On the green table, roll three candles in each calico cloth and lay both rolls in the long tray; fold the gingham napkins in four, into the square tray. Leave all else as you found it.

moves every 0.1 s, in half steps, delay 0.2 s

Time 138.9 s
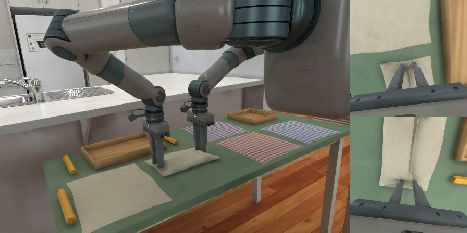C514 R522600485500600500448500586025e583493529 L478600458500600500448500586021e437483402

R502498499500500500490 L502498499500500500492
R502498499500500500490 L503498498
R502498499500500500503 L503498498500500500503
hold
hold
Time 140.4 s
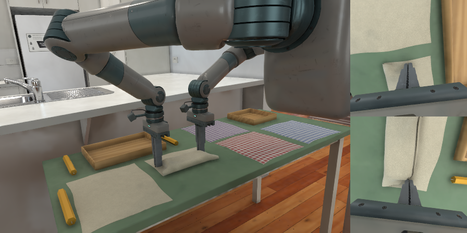C514 R522600484500600500448500586002e583493529 L478600458500600500448500586003e437483402

hold
L502498499
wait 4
R503494498 L500492497
R505486496502500499500 L502484496
R506476495 L502472493
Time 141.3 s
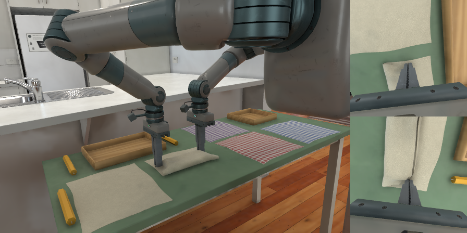C514 R522599484500600500448500586002e583492529 L478600458500600500448500586003e437483402

R507468492 L504466492501500502500
R510464490503500500500 L506462491
R509462488504500502500 L507462490502500503500
R510462487505500504500 L509462486505500504500
R509464486505500504500 L511464484505500504500e495476486
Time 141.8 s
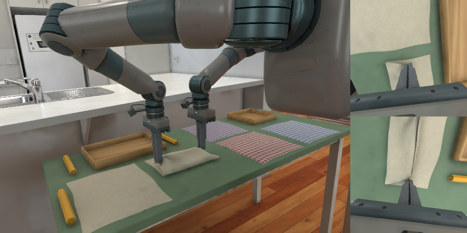C514 R523594483500600501448499586002e583490529 L479594456500600501448499586003e436480400

R508470487505500504500e493476500 L509468488505500504500e496474491
R506476491e493478498 L507476490504500502500
R505484494503500500500e497488500 L505484494
Re496496498
hold
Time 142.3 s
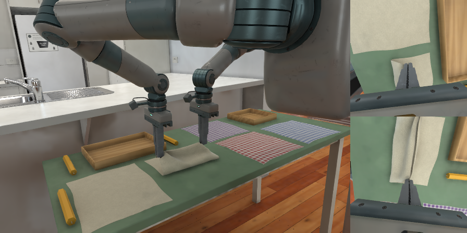C514 R524588481498600504448495586002e582484529 L480588454498600504448495586003e435475397

hold
hold
hold
R509484488 L508486487
R516470475498500501500 L514472472
R527458460 L522460456
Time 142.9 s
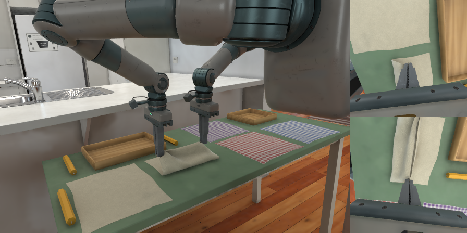C514 R525587480498600505448495586002e582484529 L481587454498600504448495586003e435474397

R536458448497500500500 L530458443497500500500
R542470439496500498500 L537468435496500498500
R545484434495500496500 L540482430493500498500
R546494431495500496500 L543494428493500498500
R545498429495500496500 L545500429493500498500e497506492
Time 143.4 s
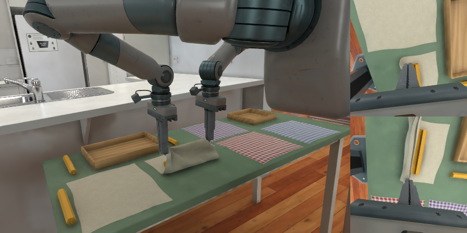C514 R531581470498600503449497586002e582481529 L487581443498600503448496586003e434470391

R541504435e478516487 L541504435e498512494
R537510440e472520486 L537510440
R533520448e475528486 L532520446e492542486
R530530453e476538485 L531532452e490562480
R528538457e480548487 L528538457e491570484
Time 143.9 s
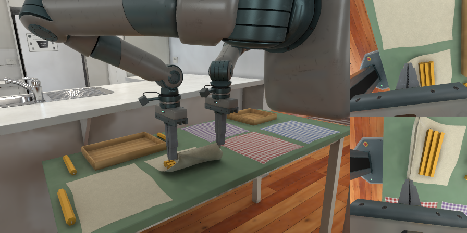C514 R539582457499600501448499586002e576485526 L494582430499600500448499586003e433474389

R526542458e479550486 L525542459e496564488
R525546459e481552484 L526544461e496558495
R526548461 L526548461e499556496
R524548465 L524548465
R518544471 L518544471e499560486
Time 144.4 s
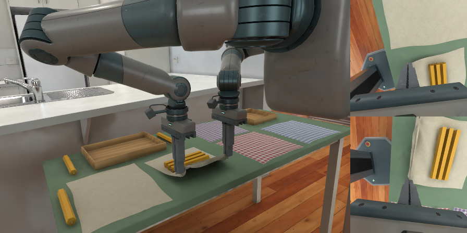C514 R544591448500600500448499586002e571495523 L499591421499600500448499586003e432487387

R513538480 L513536480e501558482
R509530488 L509528488e498550477
R505520494 L505520494e499532486
R505514496 L505514496e500518493
L503508498
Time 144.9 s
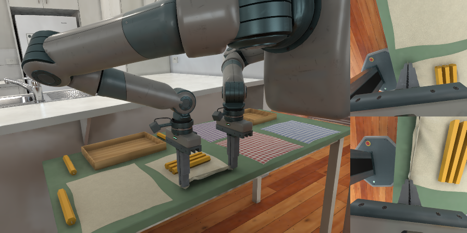C514 R546598444500600501448499586002e570503520 L502598417499600500448500586003e432497385

hold
hold
hold
R503502500500500500510 L502498499500500500510
R503500500
hold
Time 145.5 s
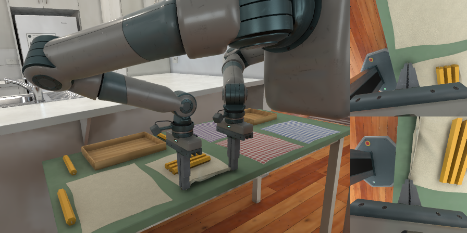C514 R547599444500600501448499586010e570504520 L502600417499600500448499586006e432499384

hold
hold
R502498499
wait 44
R502498499500500500514 L503496500500500500513
R502496499
R502492499500500500504 L502492499500500500507
